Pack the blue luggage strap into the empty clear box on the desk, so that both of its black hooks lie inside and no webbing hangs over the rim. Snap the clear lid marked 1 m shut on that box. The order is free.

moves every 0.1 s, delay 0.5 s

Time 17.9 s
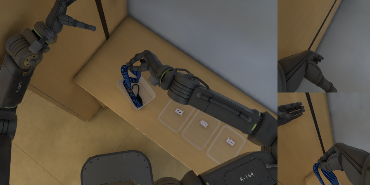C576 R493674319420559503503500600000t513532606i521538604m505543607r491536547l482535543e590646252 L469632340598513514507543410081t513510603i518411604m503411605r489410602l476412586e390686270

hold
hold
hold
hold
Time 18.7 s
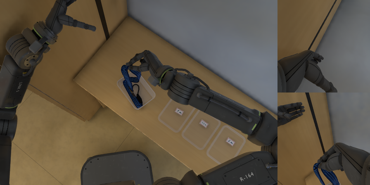C576 R493674319420559503503500600000t513532606i521538604m505543607r491536547l482535543e590646252 L469632340598513514507543410081t513510603i518411604m503411605r489410602l476412586e390686270

hold
hold
hold
hold
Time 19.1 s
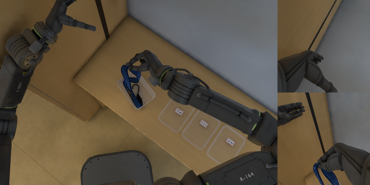C576 R493674319420559503503500600000t513532606i521538604m505543607r491536547l482535543e590646252 L469632340598513514507543410081t513510603i518411604m503411605r489410602l476412586e390686270

hold
hold
hold
hold
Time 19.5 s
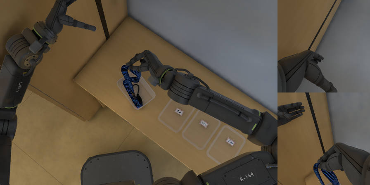C576 R493674319420559503503500600000t513532606i521538604m505543607r491536547l482535543e590646252 L469632340598513514507543410081t513510603i518411604m503411605r489410602l476412586e390686270

hold
hold
hold
hold
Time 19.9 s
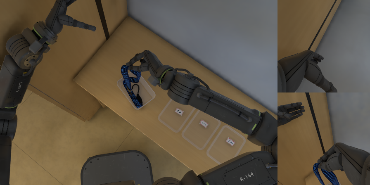C576 R493674319420559503503500600000t513532606i521538604m505543607r491536547l482535543e590646252 L469632340598513514507543410081t513510603i518411604m503411605r489410602l476412586e390686270

hold
hold
hold
hold
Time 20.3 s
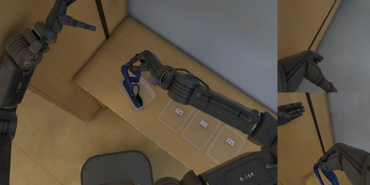C576 R493674319420559503503500600000t513532606i521538604m505543607r491536547l482535543e590646252 L469632340598513514507543410081t513510603i518411604m503411605r489410602l476412586e390686270

hold
hold
hold
hold
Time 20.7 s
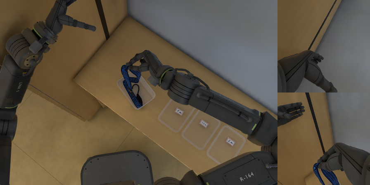C576 R493674319420559503503500600000t513532606i521538604m505543607r491536547l482535543e590646252 L469632340598513514507543410081t513510603i518411604m503411605r489410602l476412586e390686270

hold
hold
hold
hold
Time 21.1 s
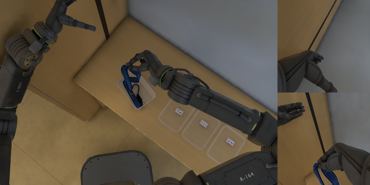C576 R493674319420559503503500600000t513532606i521538604m505543607r491536547l482535543e590646252 L469632340598513514507543410081t513510603i518411604m503411605r489410602l476412586e390686270

hold
hold
hold
hold
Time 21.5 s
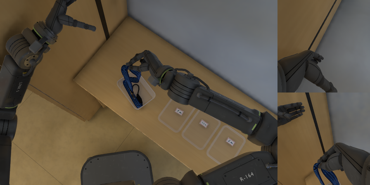C576 R493674319420559503503500600000t513532606i521538604m505543607r491536547l482535543e590646252 L469632340598513514507543410081t513510603i518411604m503411605r489410602l476412586e390686270

hold
hold
hold
hold
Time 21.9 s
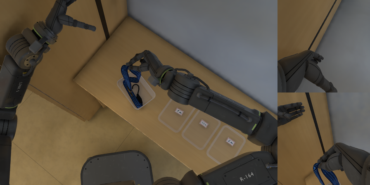C576 R493674319420559503503500600000t513532606i521538604m505543607r491536547l482535543e590646252 L469632340598513514507543410081t513510603i518411604m503411605r489410602l476412586e390686270

hold
hold
hold
hold
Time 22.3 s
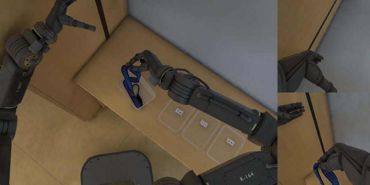C576 R493674319420559503503500600000t513532606i521538604m505543607r491536547l482535543e590646252 L469632340598513514507543410081t513510603i518411604m503411605r489410602l476412586e390686270

hold
hold
hold
hold
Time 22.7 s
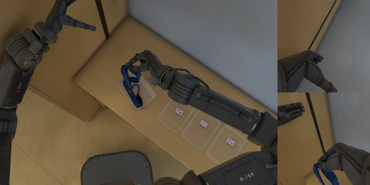C576 R493674319420559503503500600000t513532606i521538604m505543607r491536547l482535543e590646252 L469632340598513514507543410081t513510603i518411604m503411605r489410602l476412586e390686270

hold
hold
hold
R499500499
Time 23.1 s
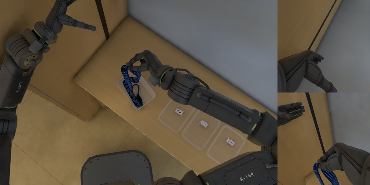C576 R493674319420559503503500600000t513532606i521538604m505543607r491536547l482535543e590646252 L469632340598513514507543410081t513510603i518411604m503411605r489410602l476412586e390686270

R500503499
R502508500500500499500
R506516499500500498500
R509523497500500497500
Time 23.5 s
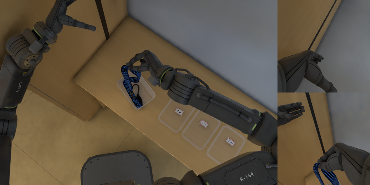C576 R493674319420559503503500600000t513532606i521538604m505543607r491536547l482535543e590646252 L469632340598513514507543410081t513510603i518411604m503411605r489410602l476412586e390686270

R513526491500500496500
R515528485500500496500
R515527481500500497500
R515528479500500497500
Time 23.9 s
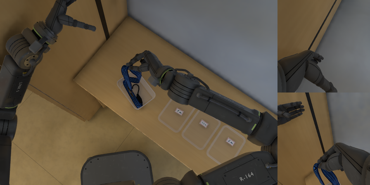C576 R494676319420560503503500600000t513532606i521538604m505543607r491536547l482535543e590647251 L469632340598513514507543410081t513510603i518411604m503411605r489410602l476412586e390686270

R513529480500500496500
R511531481500500496500
R508531484500500496500
R505530486499500496500
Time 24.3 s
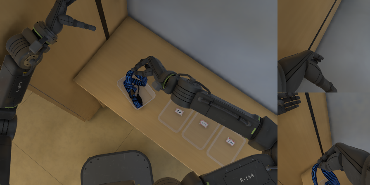C576 R499685316422563503503500600000t513532606i521538604m505543607r491536547l482535543e593650246 L469632341598513514507543410081t513510603i518411604m503411605r489410602l476412586e390686270

R503524490
R501516493500500498500
R500508496
R500503497500500499500
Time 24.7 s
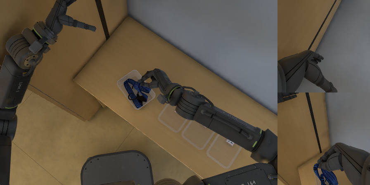C576 R504696310425566503504499600000t513532606i521538604m505543607r491536547l482535543e594652240 L469632340598513514507543410081t513510603i518411604m503411605r489410602l476412586e390686269

hold
hold
hold
hold
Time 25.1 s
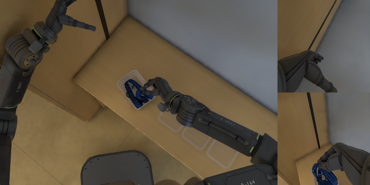C576 R505704307427568503504500600000t513532606i521538604m505543607r491536547l482535543e594653239 L469632340598513514507543410081t513510603i518411604m503411605r489410602l476412586e390686270

R496500502
R491502506
R484505514500500499500
R478508520
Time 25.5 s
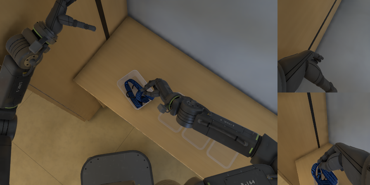C576 R505704306427569503503500600000t513532606i521538604m505543607r491536547l482535543e594653239 L469632340598513514507543410081t513510603i518411604m503411605r489410602l476412586e390686270

R474511525500500498500e483496549
R472515527
R473518527500500497500
R474521526
R477524525500501496500
